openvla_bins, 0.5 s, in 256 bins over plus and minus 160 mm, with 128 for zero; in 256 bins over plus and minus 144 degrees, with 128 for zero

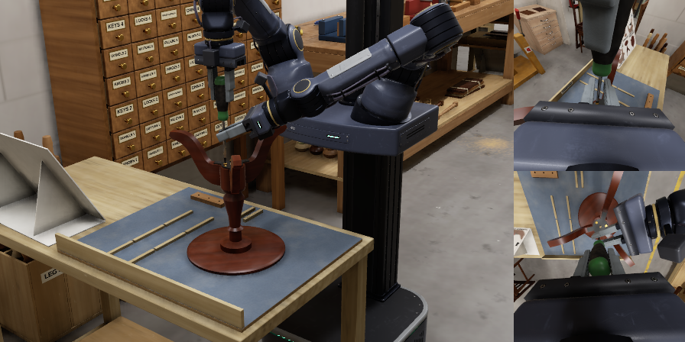R -80 -175 1597, 4 93 37, 85 16 -50, 31. L -78 -86 1632, -88 36 31, 17 -37 91, 16. Base. Camera 848, -3 -93 -37

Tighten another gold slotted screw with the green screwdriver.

129 129 128 130 177 148 2 128 128 128 128 128 128 37 128 128 128
